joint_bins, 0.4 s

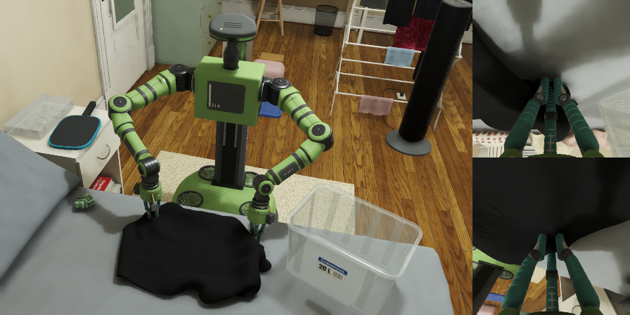R joints 82 38 -108 86 -95 67 -10, 507 -199 27, 0 1 -100, 87 -50 0, 18. L joints 83 42 -114 93 64 -52 94, 546 217 15, 32 0 -95, -48 87 -15, 10. Torso joints 439. Camera 1692 280 1222, -80 -11 -58, -18 98 6

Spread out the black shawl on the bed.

135 136 128 143 122 128 135 25 137 133 130 136 138 120 123 15 129
